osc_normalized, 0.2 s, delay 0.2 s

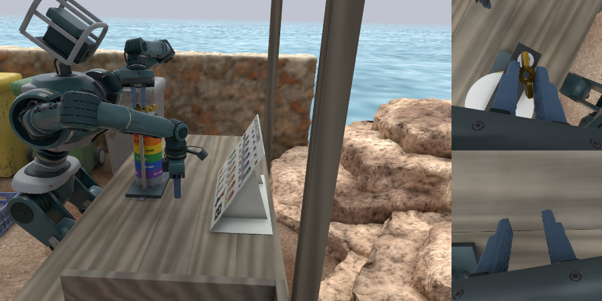R 449 -205 87, 0 1 -100, 21 -98 -1, 33. L 298 -60 328, 12 -48 -87, -96 -28 2, 17. Base. Camera 645 -1167 613, -4 93 -37, 100 5 2

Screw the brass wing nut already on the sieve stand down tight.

[0.000, 0.000, 0.000, 0.000, 0.000, 0.000, 0.39, 0.005, -0.012, -0.006, 0.000, 0.000, 0.000, 1.00, 0.000, 0.000, 0.000]
